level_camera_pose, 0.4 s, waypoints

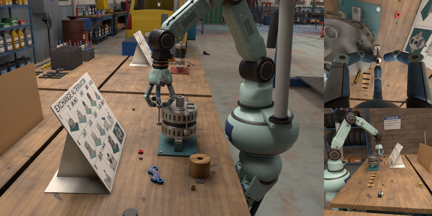R 0 385 1148, -1 100 -1, -92 0 40, 27, tips 0 -20 132, 20 11 133, -19 11 132. Base. Camera 536, 1 32 95, 100 -3 0
R500596537499600499408500540027t500500500i500500500m500500500 B500500500

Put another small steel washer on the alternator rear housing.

R500594537499600500408499540022t500501499i495497498m505498498
